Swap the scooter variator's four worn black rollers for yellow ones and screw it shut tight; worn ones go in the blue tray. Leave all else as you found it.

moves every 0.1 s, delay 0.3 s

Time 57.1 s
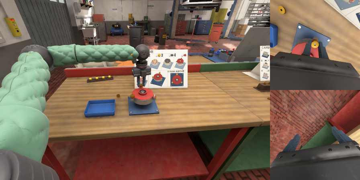C532 R696572285500600500414500551110e682542162 L509600421500600500592500539023e389540382 E531532

L499499500500452500510e507498503
L499499500500472500508
hold
hold
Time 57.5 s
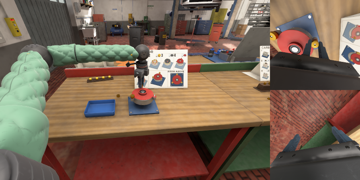C532 R696572285500600500414500551110e682542162 L509600421500600500544500590023e389539382 E531532

L498498499500507500500
L498498499500527500500
L498499500500546500500e506502503
L499499500500553500500
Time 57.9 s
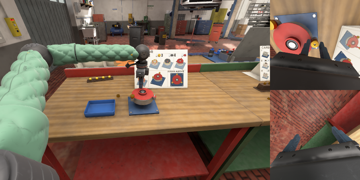C532 R696572285500600500414500551110e682542162 L509600421500600500522500597031e389538382 E531532

L499499499500553500500
L499499499500554500500e505502503
L498499500500554499500
L498498500500553499500
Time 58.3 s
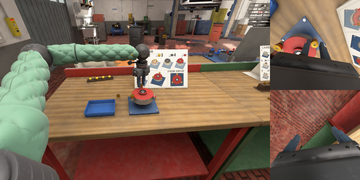C532 R696571285500600500414500551110e682542162 L510599421500600500578500563031e389539382 E531532

L498500499501554500500e505504503
L499499499501555500500
L499499500500553500500
L498499500500553500500e506502503
